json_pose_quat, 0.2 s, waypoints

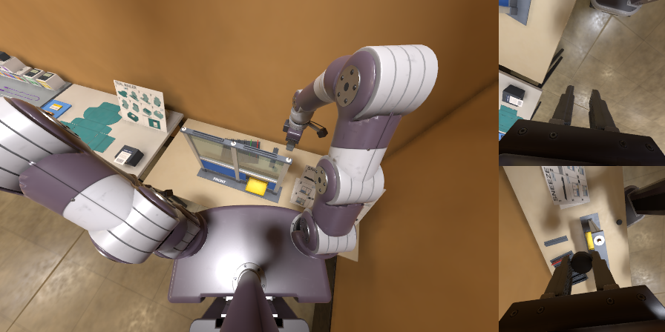R 411 -173 1261, 2 -4 -100, -92 39 -3, 35. L 172 385 1182, 3 22 -98, -100 -1 -4, 28. Base. Head 0 62. Camera 5 4 1827, 47 0 -88, 0 -100 0
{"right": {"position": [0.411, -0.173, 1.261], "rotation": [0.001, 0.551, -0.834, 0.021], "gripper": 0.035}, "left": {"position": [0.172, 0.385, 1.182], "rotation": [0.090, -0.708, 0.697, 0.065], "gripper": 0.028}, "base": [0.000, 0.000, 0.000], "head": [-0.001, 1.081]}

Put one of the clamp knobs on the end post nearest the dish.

{"right": {"position": [0.409, -0.173, 1.261], "gripper": 0.025}, "left": {"position": [0.170, 0.384, 1.183]}, "base": [-0.025, 0.024, 0.000], "head": [0.001, 1.079]}
